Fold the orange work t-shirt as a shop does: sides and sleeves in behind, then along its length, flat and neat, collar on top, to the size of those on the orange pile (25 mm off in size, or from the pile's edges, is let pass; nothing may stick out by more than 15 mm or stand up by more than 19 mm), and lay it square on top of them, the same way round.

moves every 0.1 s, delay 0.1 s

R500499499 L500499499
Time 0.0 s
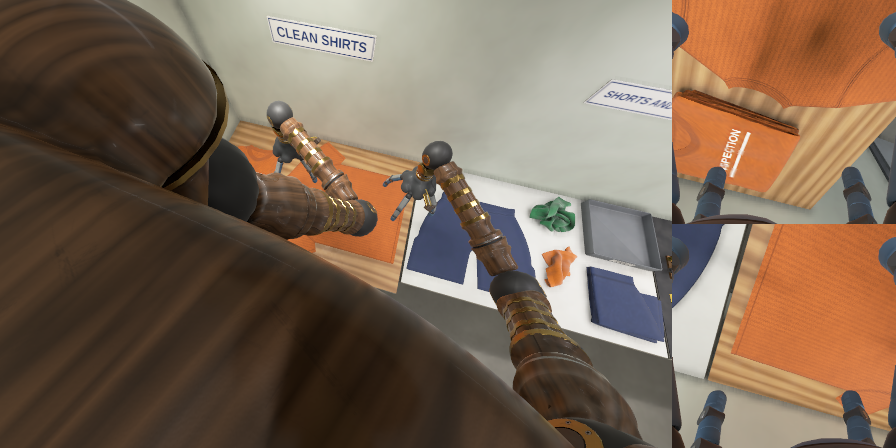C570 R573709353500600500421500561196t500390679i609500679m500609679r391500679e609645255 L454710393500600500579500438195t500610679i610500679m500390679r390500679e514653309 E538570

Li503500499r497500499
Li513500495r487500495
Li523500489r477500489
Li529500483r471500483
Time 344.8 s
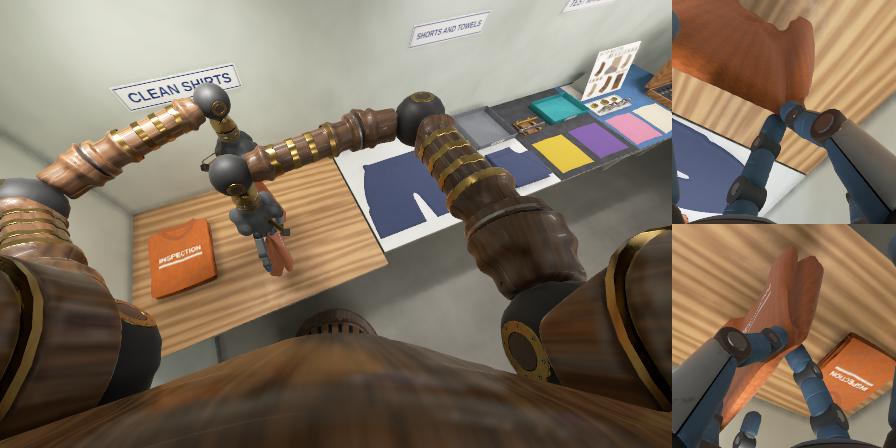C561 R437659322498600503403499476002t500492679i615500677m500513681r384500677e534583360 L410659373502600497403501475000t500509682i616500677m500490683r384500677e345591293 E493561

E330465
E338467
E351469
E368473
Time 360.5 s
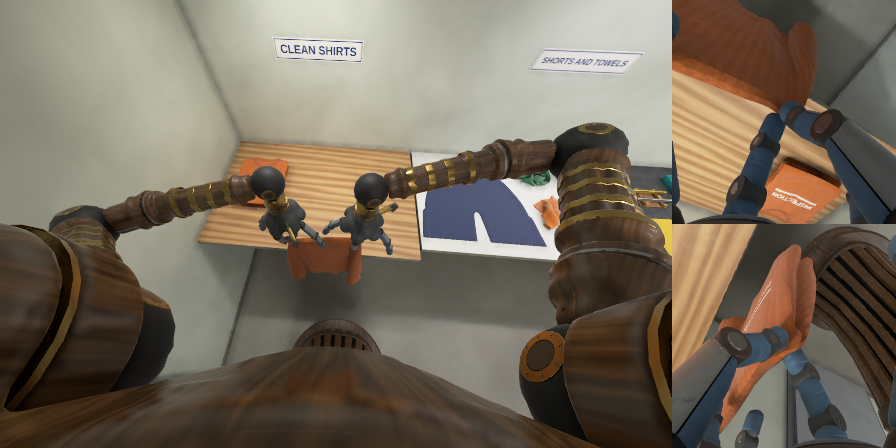C560 R517676334497600500468499405001t500492679i615500677m496513681r384500677e619578333 L460676339504600500468501405000t500508682i616500677m502490684r384500677e358611310 E505560

R501519493 L500519494e500505496
R500520494 L500520494
R501521495 L501520495
R501522497 L501521496
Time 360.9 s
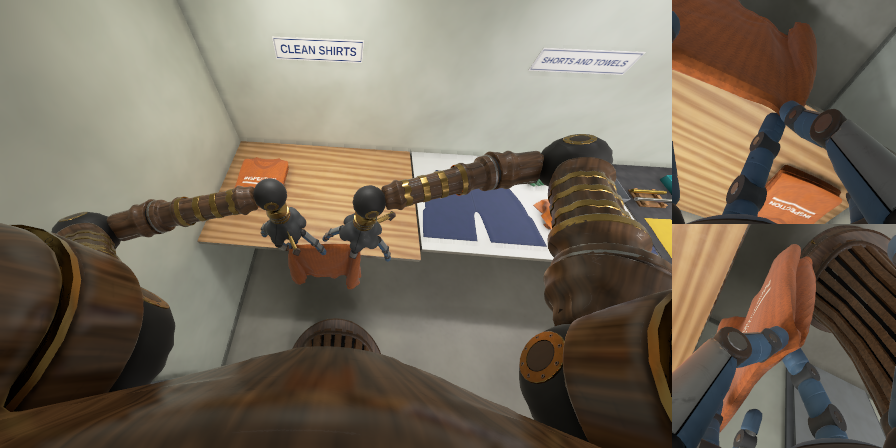C560 R516685331496600500468499405001t500492679i615500677m496513681r384500677e618584332 L460685337504600500468501405000t500508682i616500677m502490684r384500677e358614307 E505560

R501523498 L500523498
R501524499 L500524499
R501525500 L501524500
R501525500e495512499 L501525500
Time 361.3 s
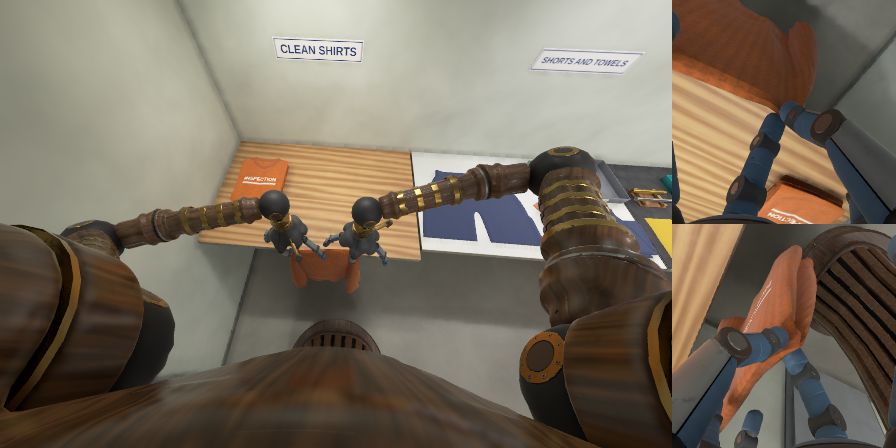C560 R516696331496600500468499405001t500492679i615500677m496513681r384500677e617591331 L460696336504600500468501405000t500508682i616500677m502490684r384500677e358618305 E505560

R501526501 L501526501
R501526502 L501526502
R501526503 L501526503
R501527503 L501526504e507507501
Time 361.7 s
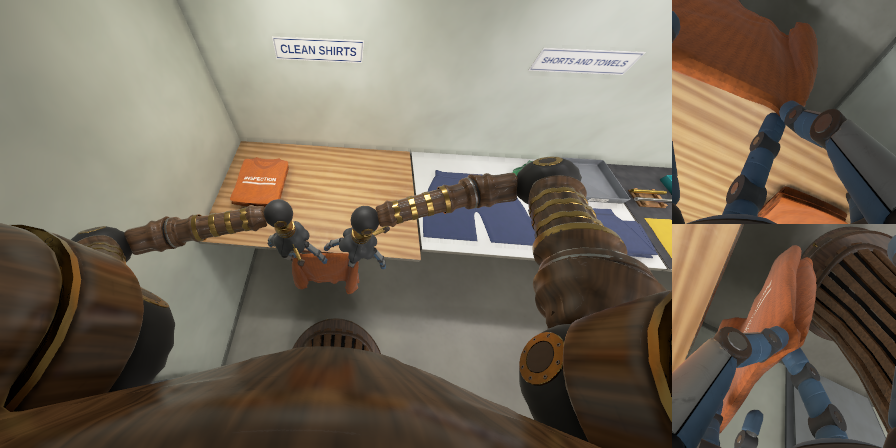C560 R517708332497600500468499405001t500492679i615500677m496513681r384500677e615597330 L460708337504600499468501405000t500508682i616500677m502490684r384500677e361622303 E505560

R501527504 L501527503e507507502
R501526504 L501527504500499500500
R502526505 L501526505
R501525506 L501525506
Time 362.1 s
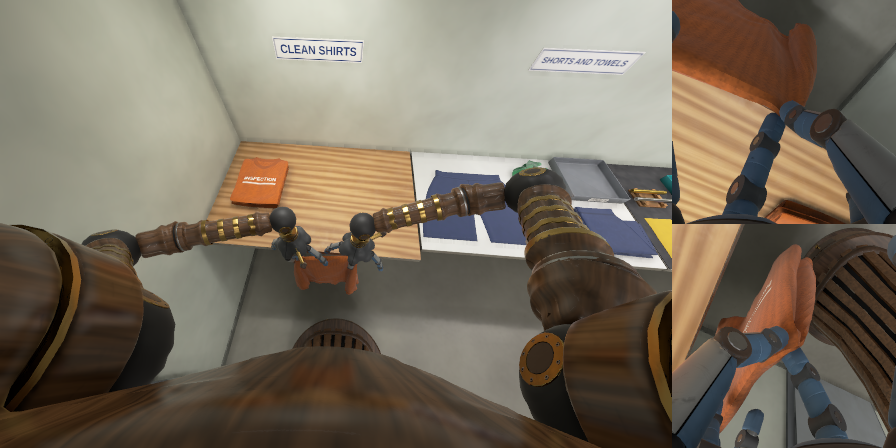C560 R517720334497600500468499405001t500492679i615500677m496513681r384500677e612603329 L460720339503600499468500405000t500508682i616500677m502490684r384500677e363626303 E505560

R502524507 L501524507
R502523508 L502523509
R502522511 L502521510
R502520513 L502519513
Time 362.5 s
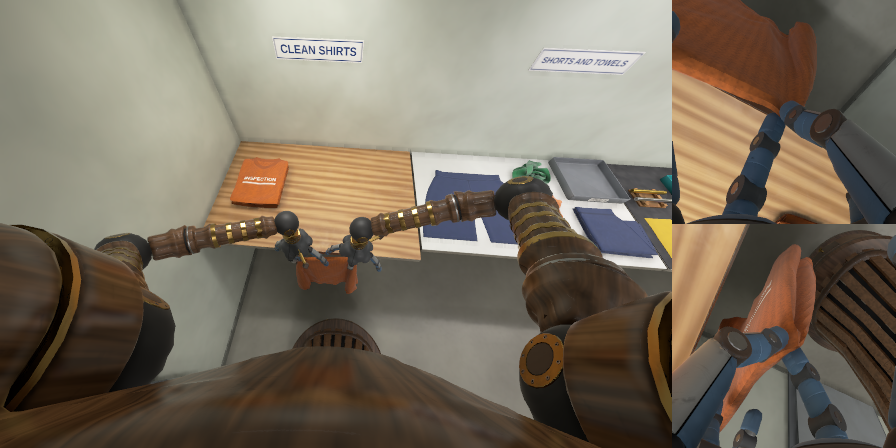C560 R517731338497600500468499405001t500492679i615500677m496513681r384500677e610609328 L461731343503600499468500405000t500508682i616500677m502490684r384500677e367630303 E505560

R502518514 L501518515
R502516517 L502516516501500500500
R502514518 L502514518
R502511519501500500500 L503511519
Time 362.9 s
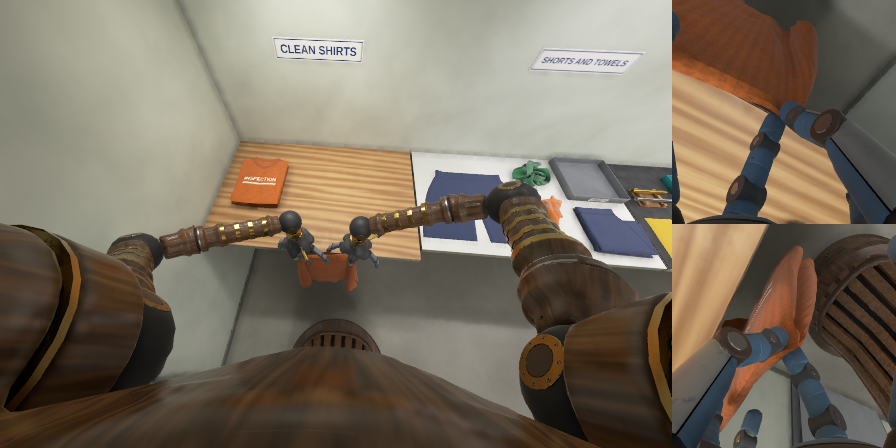C560 R518740345497600500468499405001t500492679i615500677m496513681r384500677e606613328 L461740350503600499468500405000t500508682i616500677m502490684r384500677e372634305 E505560

R502509520 L503509519e512501512
R503507520 L502507519e512499513
R503505519 L502505520
R502503519500500501500 L503503519500500500500
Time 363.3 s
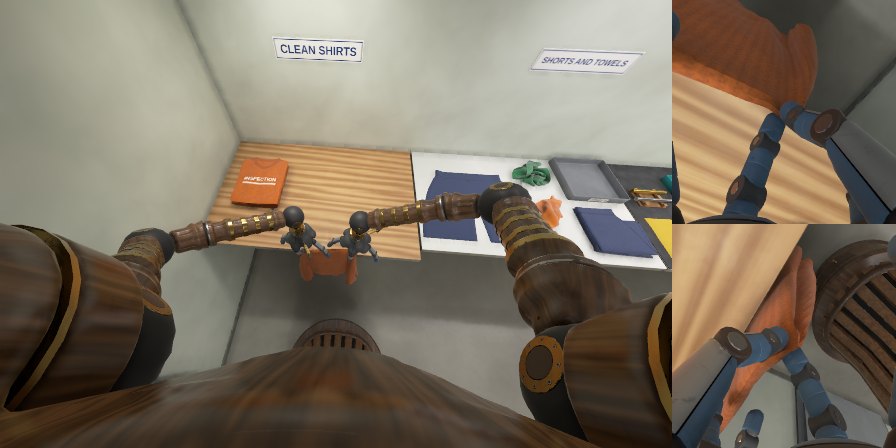C560 R519745354497600500468499405001t500492679i615500677m496513681r384500677e603614329 L462745359503600499468500405000t500508682i616500677m502490684r384500677e377634310 E505560

R502501518499500501500 L502501518
R503500517499500500500 L502500517499500500500
R503499516499500500500e491497506 L502499517499500500500
R502498516499500501500 L502498515499500501500
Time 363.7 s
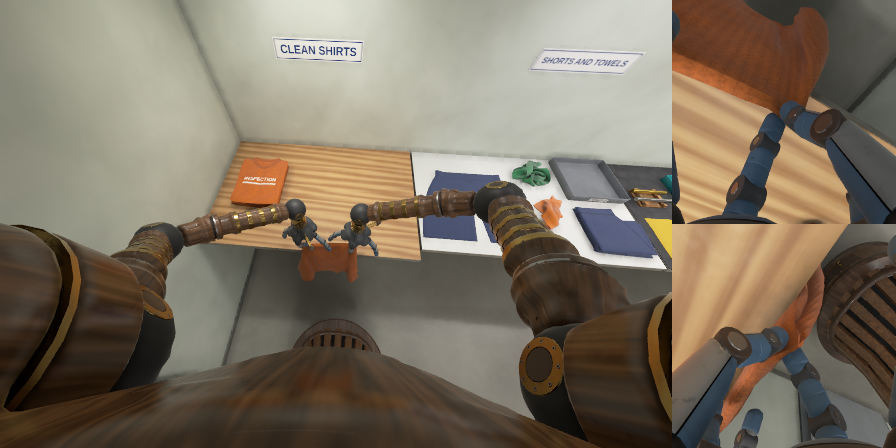C560 R520746362496600499468497405001t500492679i615500677m496513681r384500677e600614330 L463746367503600498468499405000t500508682i616500677m502490684r384500677e382635314 E505560

R502497515499500501500 L502497514499500501500
R502497513499500500500 L502497513499500500500
R502497512499500500500 L502497512499500500500
R501497511499500501500 L501497511499500500500
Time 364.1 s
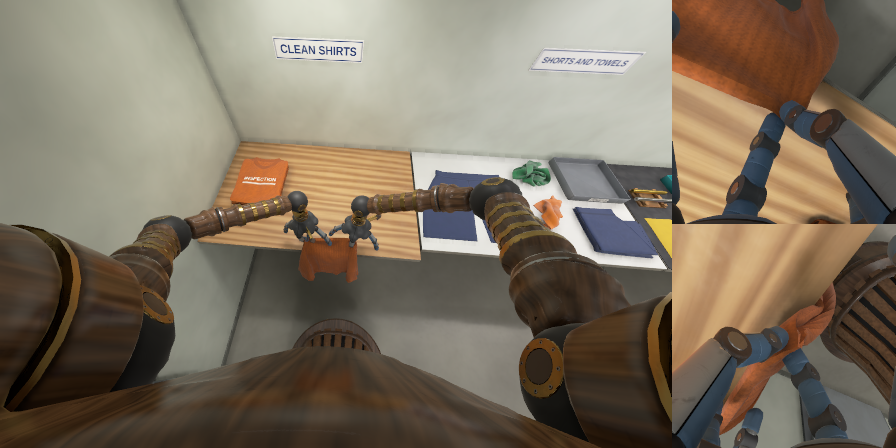C560 R520746369496600496468495405001t500492679i615500677m496513681r384500677e597613331 L464746374503600495468497405000t500508682i616500677m502490684r384500677e386634318 E505560

R501497510499500501500 L502497510499500500500e510495513
R502497508499500500500 L501497509499500501500
R502498507499500500500 L501497507
R501498503 L501497503500500500500
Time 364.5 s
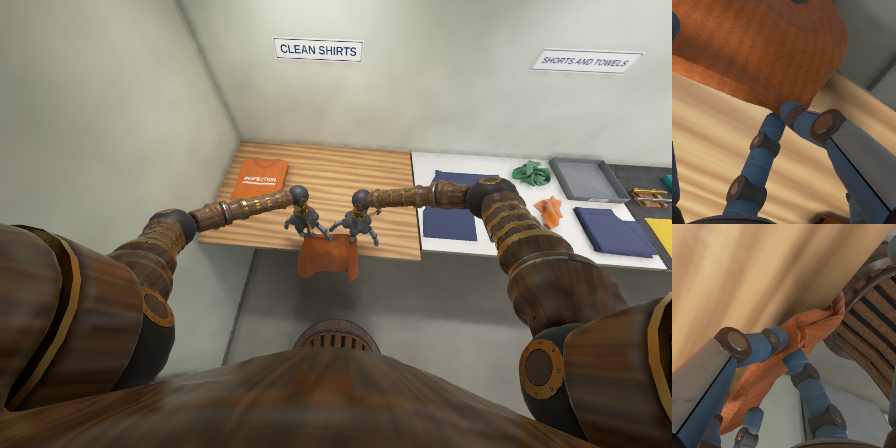C560 R521745373495600494468493405001t500492679i615500677m496513681r384500677e596613332 L464745379502600493468494405000t500508682i616500677m502490684r384500677e389632323 E505560

hold
L500499499
R501499499
hold
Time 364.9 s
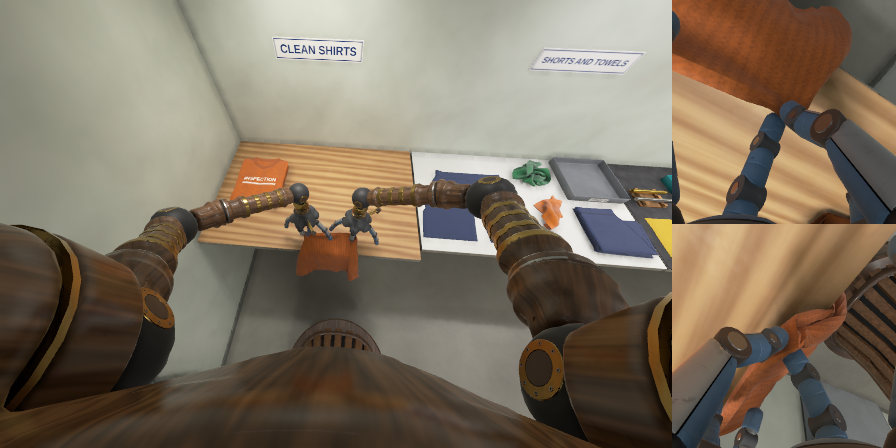C560 R521745374495600493468492406001t500492679i615500677m496513681r384500677e595613332 L464745380502600493468494405000t500508682i616500677m502490684r384500677e390631323 E505560

hold
hold
hold
hold
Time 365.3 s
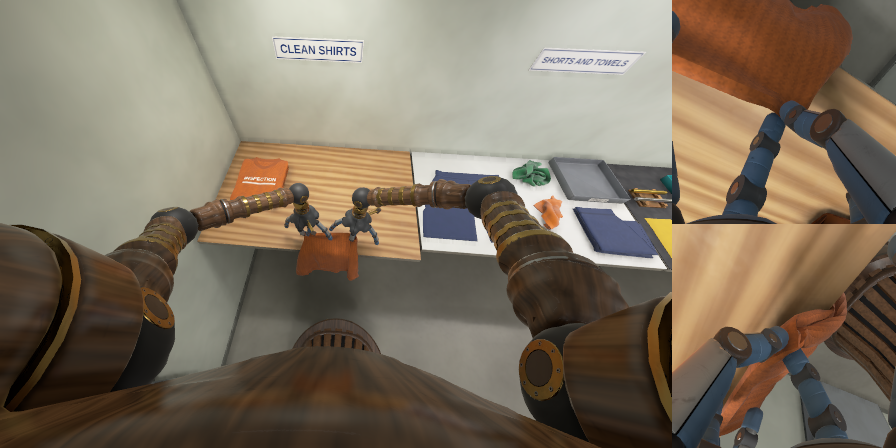C560 R521745375495600493468492405001t500492679i615500677m496513681r384500677e595613332 L464745380502600493468494405000t500508682i616500677m502490684r384500677e390632323 E505560

hold
hold
hold
hold
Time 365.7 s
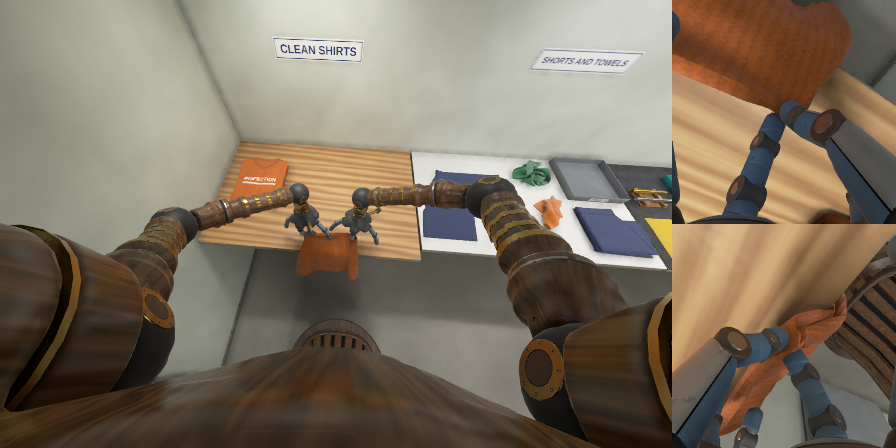C560 R521745375495600493468492405001t500492679i615500677m496513681r384500677e595613332 L464745380502600493468494405000t500508682i616500677m502490684r384500677e390632323 E505560

hold
hold
hold
hold
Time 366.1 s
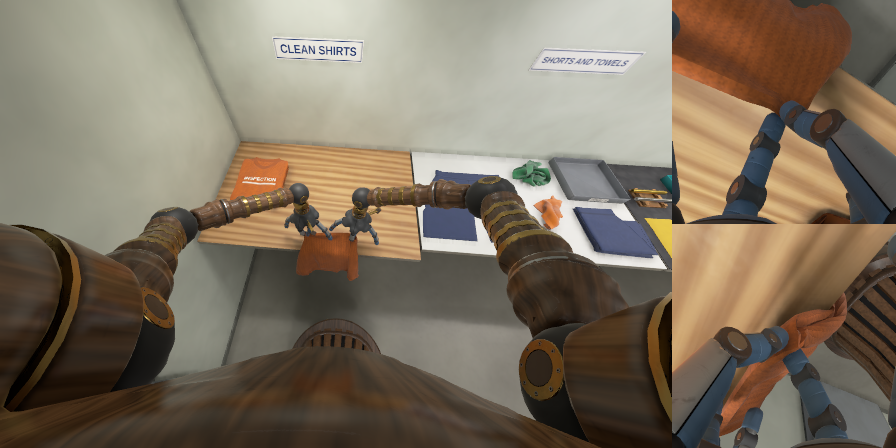C560 R521745375495600493468492405001t500492679i615500677m496513681r384500677e595613332 L464745380502600493468494405000t500508682i616500677m502490684r384500677e390632323 E505560

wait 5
R501500501 L500499501
R501500503 L501500502
R501500504 L501501503
R501501504 L501501504
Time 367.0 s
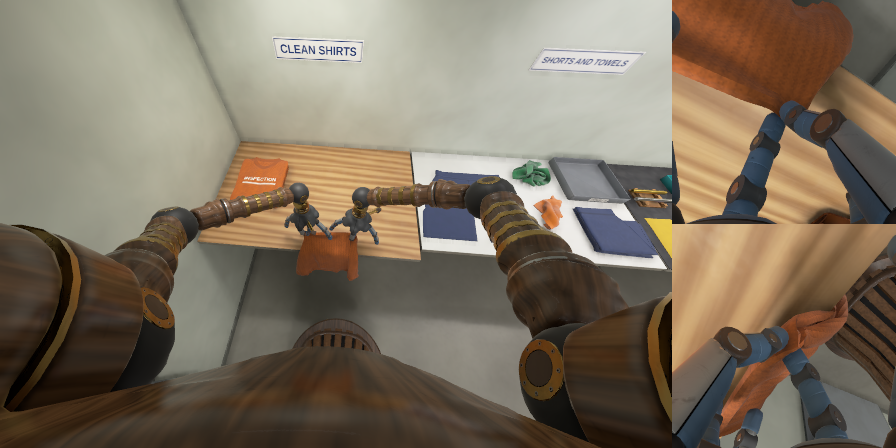C560 R521745376495600493468492405001t500492679i615500677m496513681r384500677e595614332 L464745381502600493468494405000t500508682i616500677m502490684r384500677e390632323 E505560

R501501504 L501500505
R501501505 L501501506
R501501506 L501501507
R501502507 L501501507
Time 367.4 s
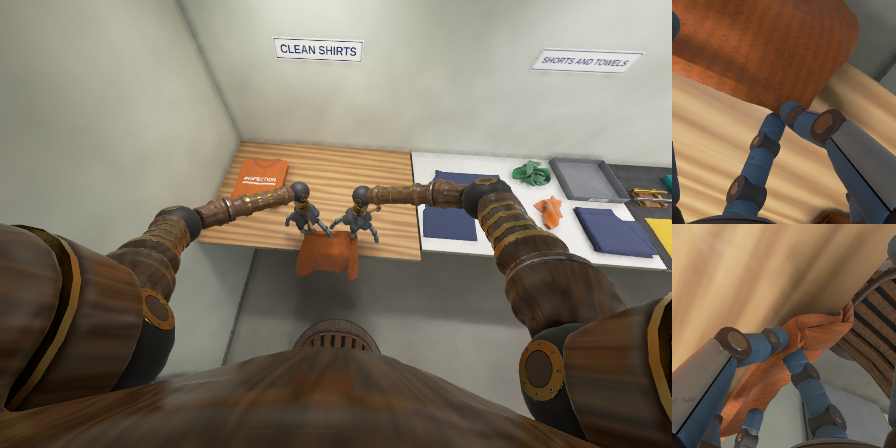C560 R521746378495600493468492405001t500492679i615500677m496513681r384500677e593614332 L464746383502600493468494405000t500508682i616500677m502490684r384500677e392632325 E505560

R501502508e489501503 L501502508
R501502508 L502502508
R501501509 L501501509
R501502509 L502501509
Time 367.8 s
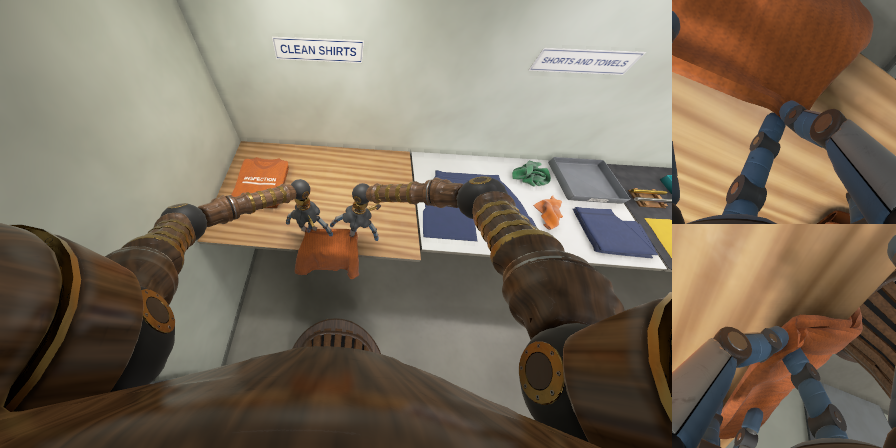C560 R521747382495600493468492405002t500492679i615500677m496513681r384500677e590615333 L465747387502600493468494405000t500508682i616500677m502490684r384500677e395632326 E505560

R502502510 L501502509
R502501510 L501502510
R502501510 L502501511
R502501510 L501501511
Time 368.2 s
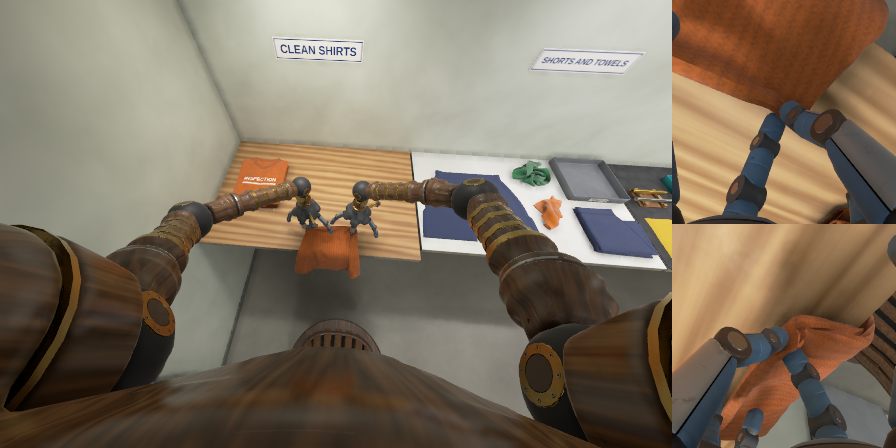C560 R522749386495600493468492406001t500492679i615500677m496513681r384500677e587616333 L465749392502600493468494405000t500508682i616500677m502490684r384500677e399632328 E505560

R502501511501500500500 L502501510
R502501510 L502501510
R501500505 L501500506
R500499501
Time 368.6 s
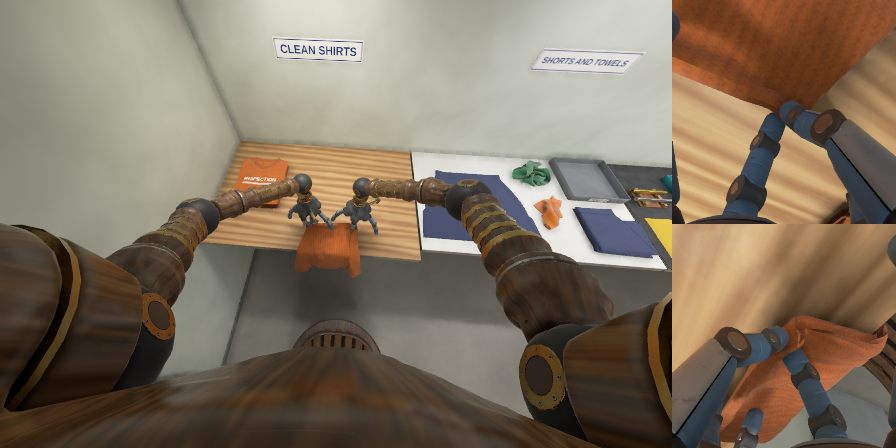C560 R523750392495600493468492406002t500492679i615500677m496513681r384500677e584618333 L466750397502600493468494405000t500508682i616500677m502490684r384500677e404631331 E505560

hold
hold
hold
hold
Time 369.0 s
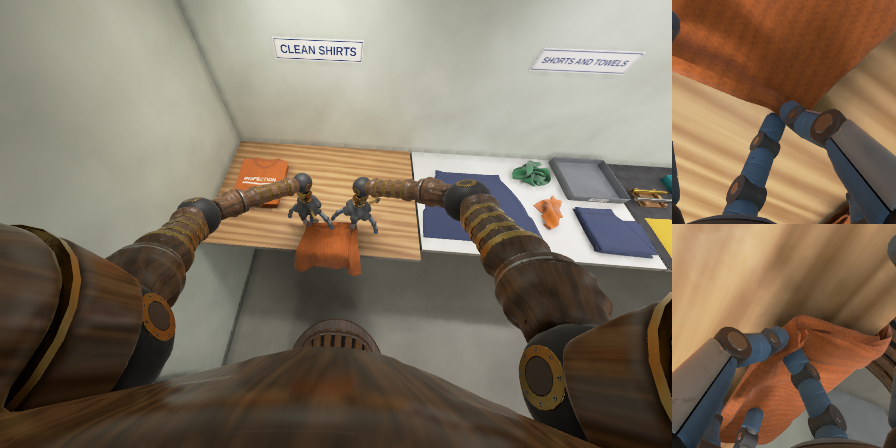C560 R522750392495600494468492405001t500492679i615500677m496513681r384500677e583618333 L466750397502600493468494405000t500508682i616500677m502490684r384500677e404631331 E505560

R501500504 L501500504
R502501510 L501500510e514496510
R502500511 L502500512
R502499511501500500500 L502500512501500500500
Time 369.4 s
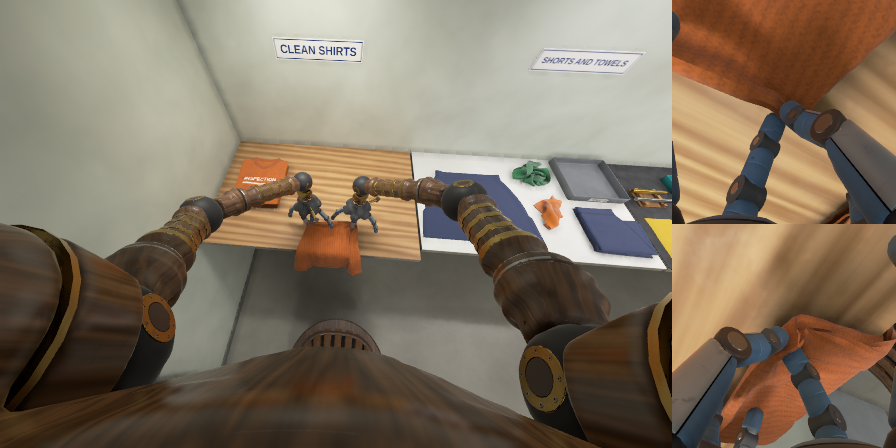C560 R523750395495600494468492405002t500492679i615500677m496513681r384500677e581618334 L466750400502600493468494405000t500508682i616500677m502490684r384500677e406631333 E505560

R501499511 L502500510
R502500510 L501499509501500500500
R501499510502500500500 L501499510
R501499509 L501499510502500500500
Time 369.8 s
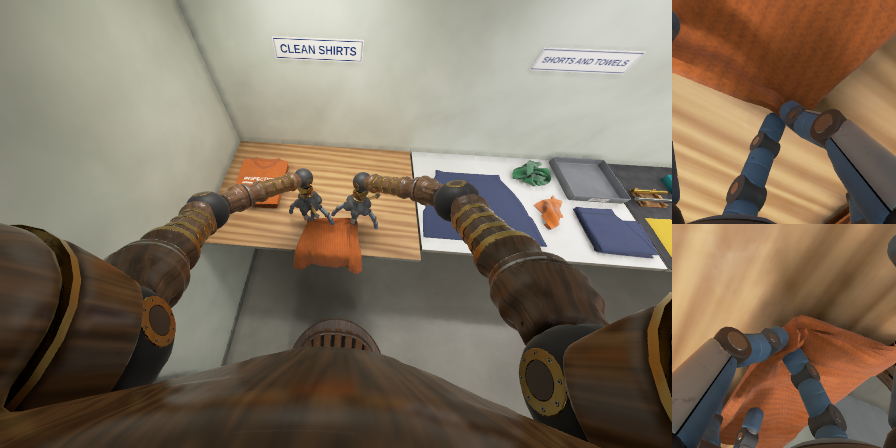C560 R523750400495600494468493405001t500492679i615500677m496513681r384500677e577619334 L467750405502600493468495405000t500508682i616500677m502490684r384500677e410630335 E505560

R502499509e481501502 L501499509
R502499508e480501502 L502499508
R501499508e482503501 L501499508
R502499506501500499500e483505500 L501499507501500500500
